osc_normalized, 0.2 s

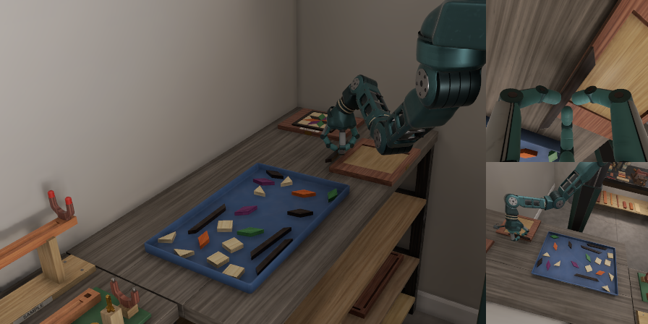R 488 -388 44, 0 0 -100, -100 -1 0, 19, tips 0 -19 136, 15 9 136, -15 8 137. Base. Camera -191 1090 791, 53 -73 -43, -82 -57 -5

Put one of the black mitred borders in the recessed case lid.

[-0.012, -0.009, -0.012, 0.009, 0.001, -0.006, 0.94, 0.000, 0.000, 0.000, 0.000, 0.000, 0.007, 0.000, 0.000, 0.000, 0.000, 0.000, 0.000]
